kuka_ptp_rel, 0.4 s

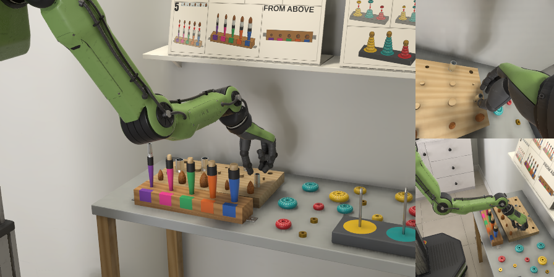R joints 17 20 71 -57 33, 565 -373 79, 0 0 -100, 83 -55 0, 23, tips 15 28 124, 24 66 125, 6 66 125, -10 40 66. Torso joints 861. Base. Camera -969 -985 707, 85 42 -31, 43 -90 -3

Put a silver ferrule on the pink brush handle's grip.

PTP_REL {A1 0.77, A2 -0.70, A3 -5.34, A4 5.02, A5 -1.21}
GRIP(10.4)
SET_thumb({thumb_x -0.1, thumb_y 6.0, thumb_z 0.0})
SET_index({index_x 0.0, index_y -7.4, index_z 0.0})
SET_middle({middle_x 0.0, middle_y -7.9, middle_z 0.1})
